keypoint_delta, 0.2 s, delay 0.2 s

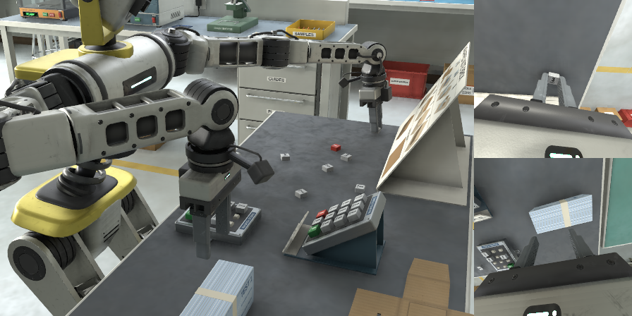R -39 447 702, 0 100 0, -38 0 -93, 60. L 393 570 1474, 13 99 -9, 54 0 84, 20. Base. Camera 588, 0 41 91, 100 1 0

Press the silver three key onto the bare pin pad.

L499491498489500484511500518 B500500500
